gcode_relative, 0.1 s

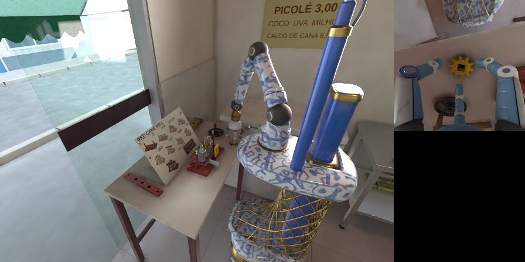R 312 -164 41, 0 0 -100, 66 75 0, 68, tips 0 -42 146, 37 21 146, -36 21 147. Base. Camera 25 886 772, 41 -74 -53, -89 -46 -4

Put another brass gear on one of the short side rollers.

G91 G1 X-0.2 Y-0.4 Z-5.8 A0.0 B0.0 C0.0 S71.7
